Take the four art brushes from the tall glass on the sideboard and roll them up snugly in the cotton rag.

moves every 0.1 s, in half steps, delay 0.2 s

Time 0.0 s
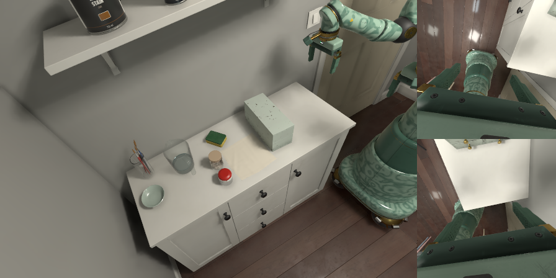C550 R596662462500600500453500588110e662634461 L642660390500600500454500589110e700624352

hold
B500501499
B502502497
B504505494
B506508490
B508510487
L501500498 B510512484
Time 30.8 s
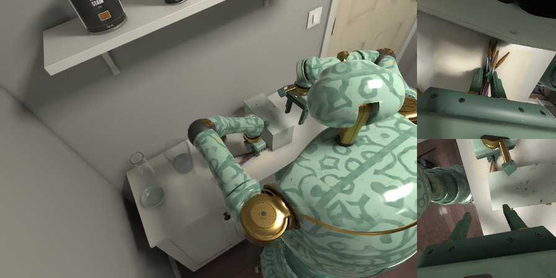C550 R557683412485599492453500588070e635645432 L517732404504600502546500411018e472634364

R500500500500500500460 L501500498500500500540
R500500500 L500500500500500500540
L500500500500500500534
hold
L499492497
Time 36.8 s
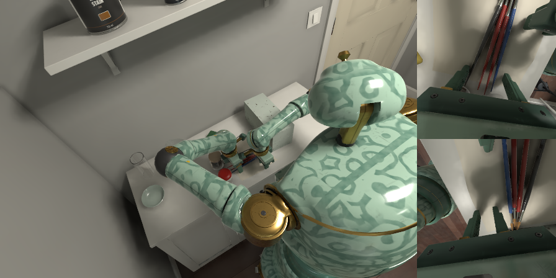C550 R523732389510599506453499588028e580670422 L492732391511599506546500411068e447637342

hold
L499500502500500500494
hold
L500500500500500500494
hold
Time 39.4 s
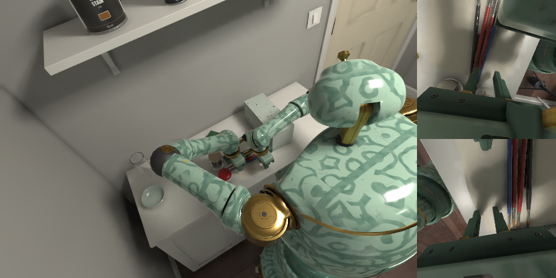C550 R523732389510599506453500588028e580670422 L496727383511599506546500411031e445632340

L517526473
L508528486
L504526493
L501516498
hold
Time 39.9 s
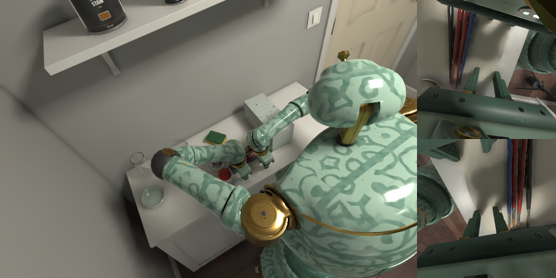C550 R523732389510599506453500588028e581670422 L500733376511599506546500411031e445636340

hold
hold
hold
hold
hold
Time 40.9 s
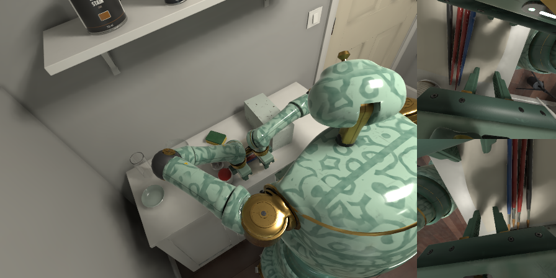C550 R523732389510599506453500588014e580670422 L500733376511599506546500411031e445636340

R497506510 L496506507
R497506510 L495506509
R497508510 L493506508
L494506506
R500506507
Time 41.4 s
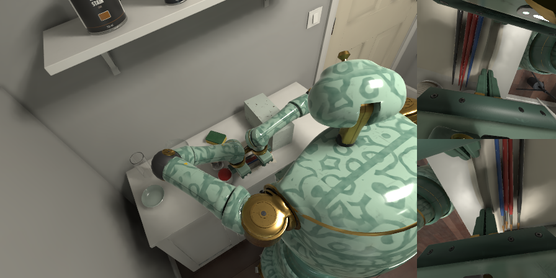C550 R522732390511599506453500588002e580670422 L499733378512599506546500411002e445636340

L498506503
hold
hold
hold
R499490506493500496500 L495490504492500498500
R494474510488500493500 L490474508485500493500
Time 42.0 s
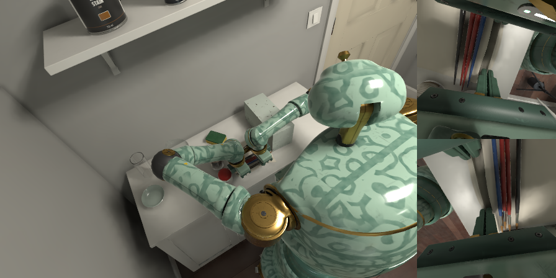C550 R522732391511599506453500588002e580669422 L499733378511599506546500411002e445636340

R490466517485500491500 L488466516484500492500
R489468519484500492500 L487468518485500491500
R487476525485500493500e493492500 L487476522485500491500
R484484530486500492500 L485482528485500493500
R483490532488500493500 L484490530487500494500
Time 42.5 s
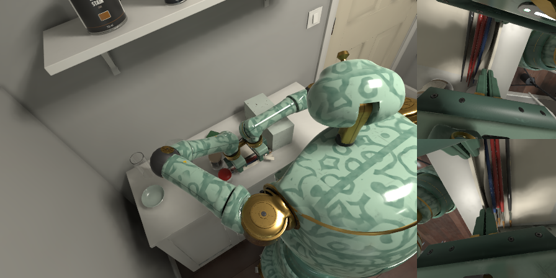C550 R520725395516598494453513588002e579665423 L496726382518598495546487412002e445633340

R483494532490500494500 L484494530490500494500
R484500530491500495500 L483500527491500495500
R484504530493500496500 L485504528491500495500
R485508528493500496500 L485510528493500496500
R488510528495502497500 L487510525494500499500
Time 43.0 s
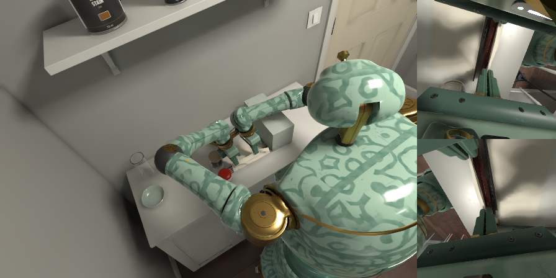C550 R515724403523596484455525585002e574664421 L492725390523596484545475414002e448637344

R492506516 L491506515496500500500
R499502506500500500500
hold
hold
hold
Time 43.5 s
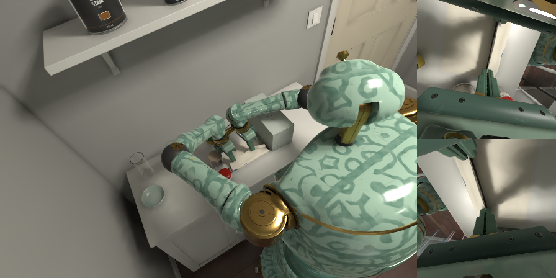C550 R513725408524595481456529585002e572665419 L490726394525595480544471415002e450639347

hold
hold
R501498498500500500524 L501500498500500500524
hold
hold
L500498500
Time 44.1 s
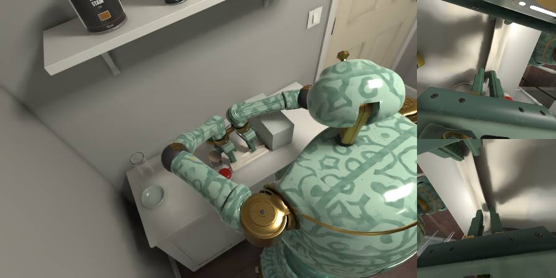C550 R513725407524595481456529585026e572665419 L490726394525595480544471415026e450639347

R498500503507500504500 L498498503507500504500e498488499
R497500510519500511500 L497500510519500511500e494480494
R496500519528500515500 L494500517528500515500e492476490
R491498527528500515500 L491498527530500516500e494482491
R482500538525500513500 L483498539525500513500e500492500
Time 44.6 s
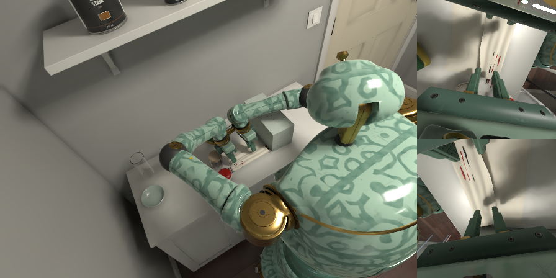C550 R512725410518598492454516587026e575665421 L489727396519598491546483413026e449636346

R474506550518500509500 L476504547518500509500
R474514550510500506500 L475512546511500505500
R480522537 L481522535
R488526523502498501500 L489526522
R494528510 L497528510
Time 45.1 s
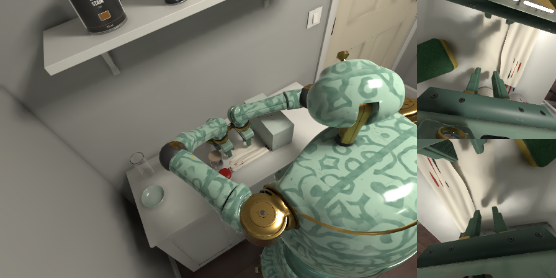C550 R507728421511599505454500589026e573666420 L484729407512599505546499411026e451638347

R498522503502500501500 L499522502
hold
hold
hold
R503506499500500500490 L500506500499500502490
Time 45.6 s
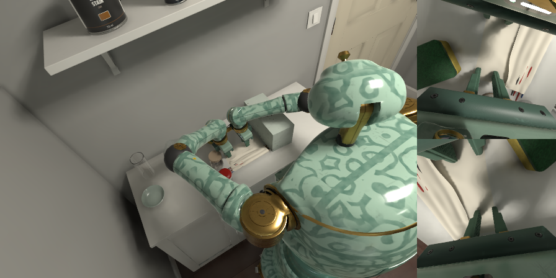C550 R506732422511599506453499588026e572668418 L483733409512599506546500411026e452641348

R503506499500500500490 L500506500499500502490
R503506499498500499492 L498506499500500500490
R500506500498500499492 L498506499500500500492
R500506500501500498495 L499506497500500500494
hold
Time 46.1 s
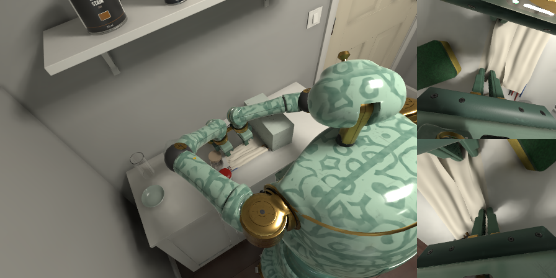C550 R506732422510599506453500588006e572668418 L483733409511599506546500411007e452641348

R503506499
hold
hold
hold
hold
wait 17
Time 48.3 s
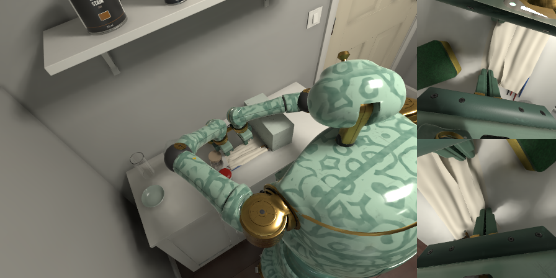C550 R506732422511599507453499588002e572668418 L483733409511599506546500411002e452641348

hold
hold
hold
hold
hold
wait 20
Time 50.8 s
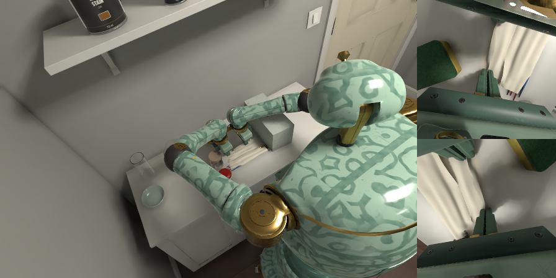C550 R506732422511599507453499588002e572668418 L483733409511599506546500411002e452641348

hold
R507486488503500502500 L505486489503500502500
R513468478507500504500 L512468477507500504500
R519460469510500503500 L518456466510500506500
R522466460508500502500 L523462458509500505500e485452479
R525476454508500502500 L525474452510500503500e488460481
R528488454508500502500 L526488450509500505500e488474481
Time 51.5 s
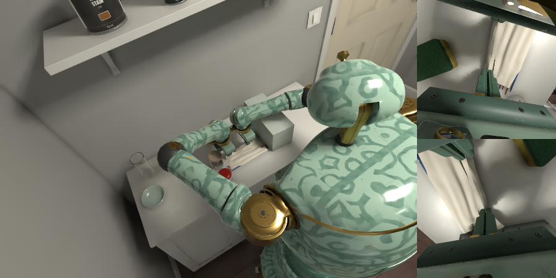C550 R509725416507599513453492588002e577665422 L486726402508599512546507412002e448633344

R526498453510500503500 L526500450507500504500e485498479
R526510453510500503500 L525510452507500504500e484518481
R523518458507500504500 L523518458507500504500e486526484
R522520464507500504500 L519522465507500504500e494522494
R520520468506500501500 L516522470507500504500
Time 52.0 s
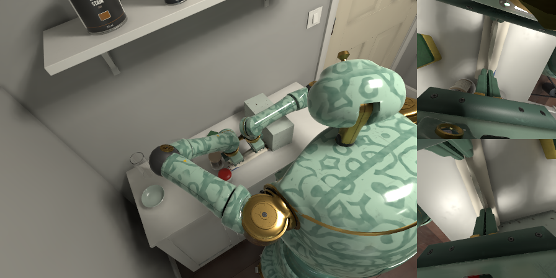C550 R515725404503598521454483587002e580665424 L493726390504598520546516413002e444633339

R516518470506500501500 L515520472505500503500
R509512482 L509512482
R504504493
hold
hold
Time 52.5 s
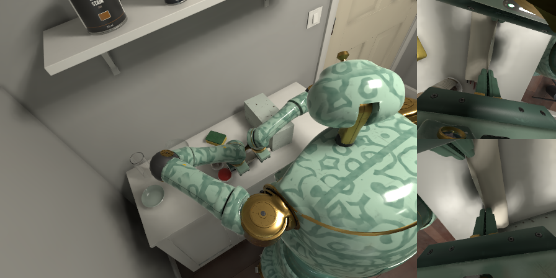C550 R518729399501597524454479586002e580667423 L496730385502597524546520413002e444636339

hold
hold
L501500498
hold
hold
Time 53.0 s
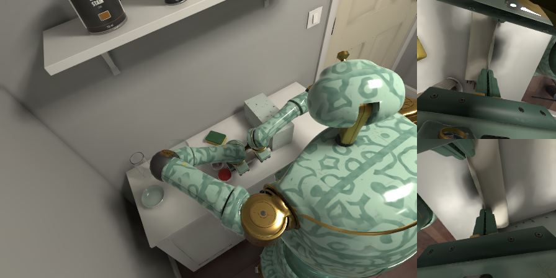C550 R518729399501597524454479586002e580667423 L496730385502597524546520413002e444636339

L501500498
hold
hold
R502500501500500500520 L500500500502500501520
hold
R501500498
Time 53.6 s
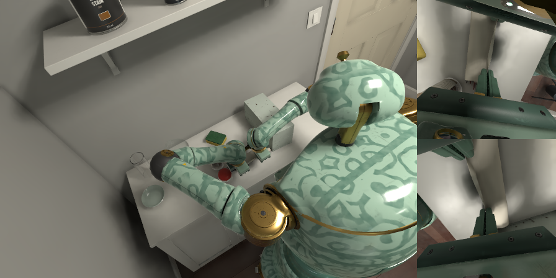C550 R518729399501597524454479586002e580667423 L496730385502597524545521413007e444636339

L501498498
hold
hold
R501498494498500499500 L501498494498500499500
R504496481495500497500 L504496481495500497500
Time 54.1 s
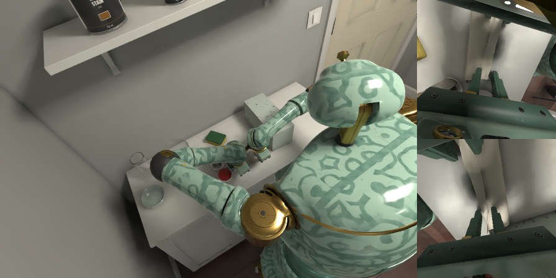C550 R518729399501597524454479586022e580667423 L496730384502597524545521413022e444636339

R507490476491500495500 L506492475491500495500
R507482481490500494500e499496502 L506484478489500495500
R500476496487500494500 L500476496487500494500
R491474515485500493500 L492474516484500492500
R480476537485500493500 L481476540485500491500
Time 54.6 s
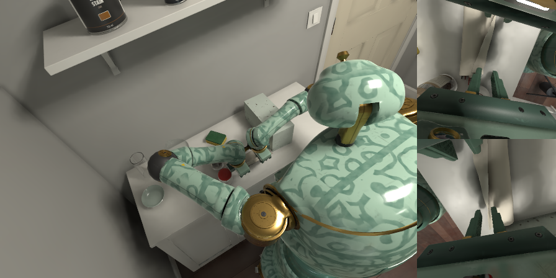C550 R519726395505598517454488588022e579666423 L497727380505598517546512412022e443633338

R471484555486500492500 L471482555486500492500
R474492550488500493500 L474490550490500494500
R487496525 L487496525
L497498505498500499500
R501498498
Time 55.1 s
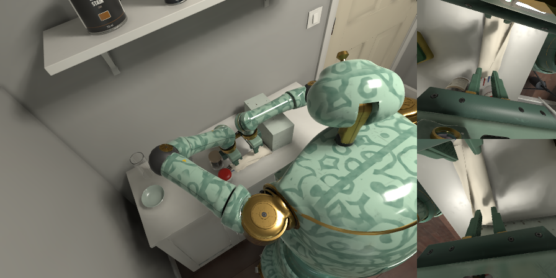C550 R514722405512599505453501588022e578663423 L491724391511599506547500412022e445631340

hold
R500500500
R504502493500500500534 L504504493500500500534
R514508481 L513510482
R521516469 L518516474
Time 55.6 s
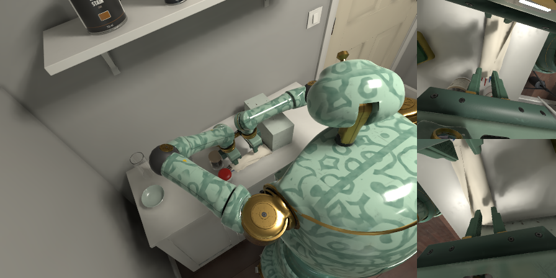C550 R514722405511599506453500588022e578663423 L492724391512599505547499412024e445631340

R524520461 L518522471
R521522461 L516526474
R516522470 L512524479
R512516477 L510518483
R510506483 L509510482
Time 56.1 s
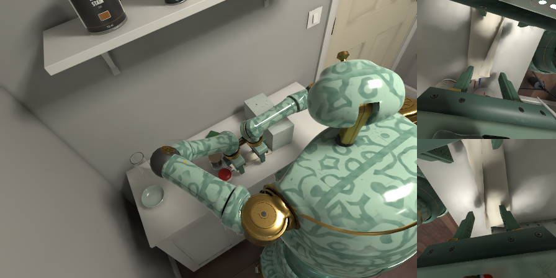C550 R519728396511599506453500588056e580667423 L495729384512599506547500412056e445634340

R510502483 L511502478
R510502483 L513500475
R510504480e503510495 L516500474
R510508480 L513502475
R511512478 L513506475e495514492
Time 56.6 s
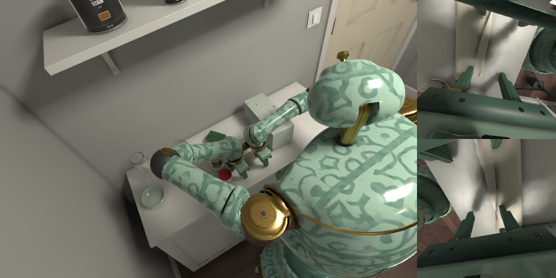C550 R522729392511599506453500588056e580668422 L498731379512599506547500411056e444635339

R512510479 L513508475e494520491
R512506479 L512506477e494518491
R512502479 L515504476
R510492480 L512494479
R507478485 L507480485
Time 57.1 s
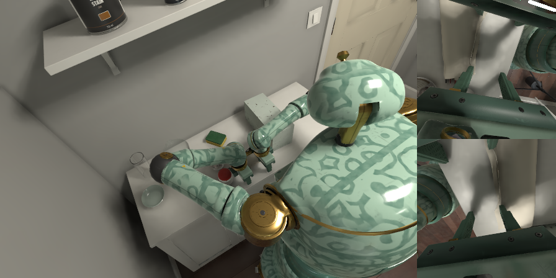C550 R525731386511599506453500588056e580670421 L502732372512599506547500412056e443638338

R498468503 L498468503
R484464530 L486464527
R472472553 L474470550
R463484569 L463482569
R460494574e498500499 L461494572
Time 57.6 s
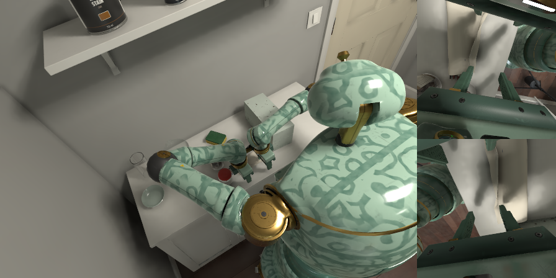C550 R522724390511599506453500588056e579665424 L500725376512599506547500412056e443633337

R462498570e496506495 L464500567
R473502552 L475500548
R487500525 L487500522
hold
hold
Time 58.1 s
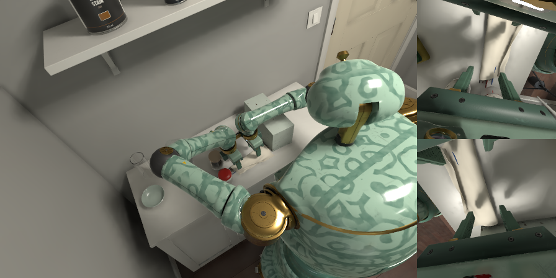C550 R515724405512599505453501588056e578665423 L492725391512599505547499411056e445634340

hold
R501510498 L501512503
R502518497 L500522504
R503520495 L499526502
R503518495 L501520498
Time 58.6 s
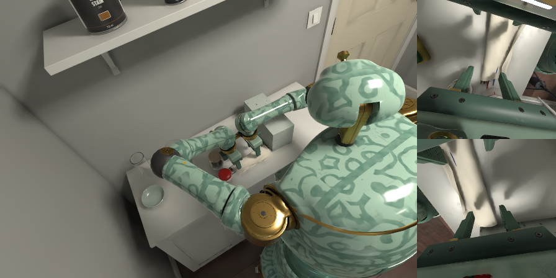C550 R515726405511599506453500588056e578666422 L492728391512599505547499411056e445636340

R503516495 L506512490
R502514497 L509506485
R501512498 L507508485
R501510498 L503510490
R501510498 L503510495
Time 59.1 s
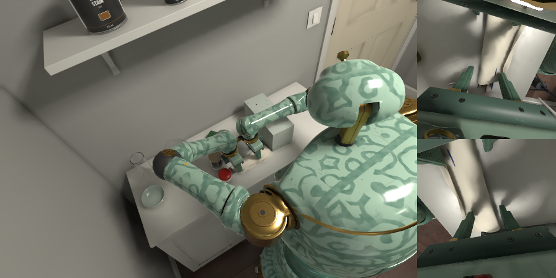C550 R515730404511599506453500588056e579669421 L493731389512599506547500412056e445638340

R500508500 L501508498
R500504500
hold
hold
R500500500502500501494 L499502502502500501494
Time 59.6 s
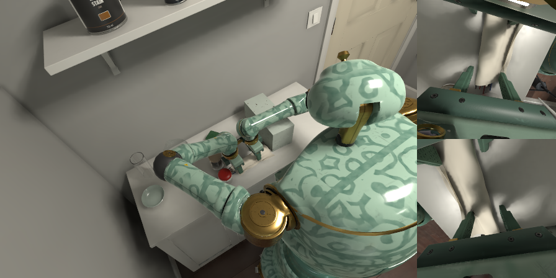C550 R515732404511599506453500588056e579670421 L493733388512599505547499412056e445639340

hold
L499502502502500501494
R499502502500500500494
L499502502500500500494
R500502500500500500494
L499502502502500501494
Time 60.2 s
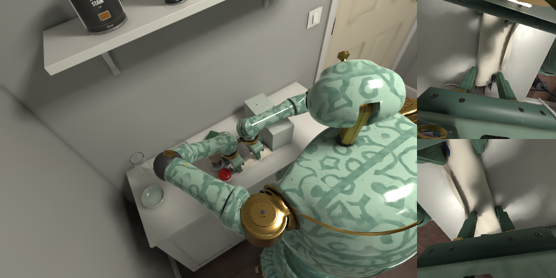C550 R515732404511599506453500588044e579670421 L493733388512599506547499412038e445639340

R500502500500500500494
L499502502502500501494
R500500500500500500494
L499502502500500500497
R502500501502502501496
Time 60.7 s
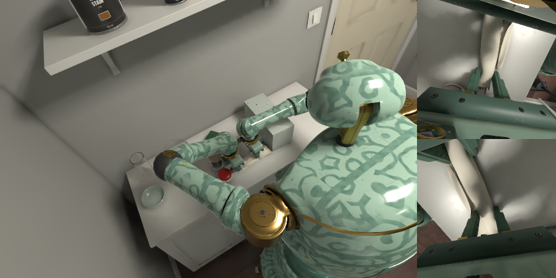C550 R515732404511599506453500588028e579670421 L493733389511599506547500412027e445639340

hold
hold
hold
R499500502
hold
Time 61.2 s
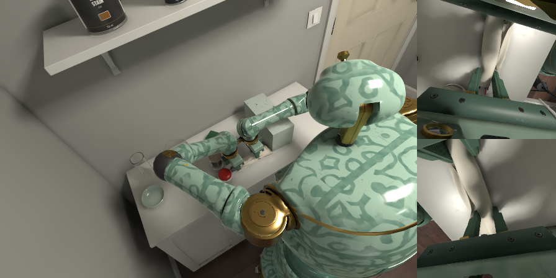C550 R515732404510599506453500588027e579670421 L493732389512599506547500412024e445639340

hold
hold
hold
hold
hold
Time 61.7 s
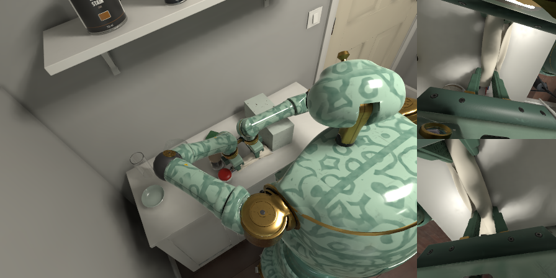C550 R515732404511599506453500588027e579670421 L493732389511599506547500412024e445639340

hold
hold
hold
hold
hold
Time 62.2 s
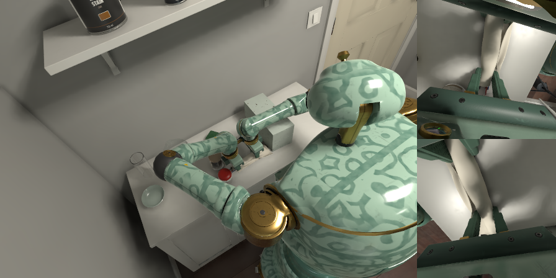C550 R515732404511599506453500588027e579670421 L493732389511599506547500412024e445639340

hold
hold
hold
hold
hold
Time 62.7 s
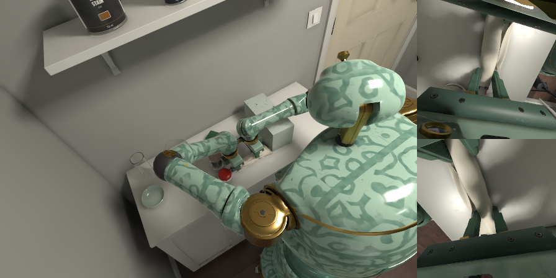C550 R515732404511599506453500588027e579670421 L493732389511599506547500412024e445639340

hold
hold
hold
hold
hold
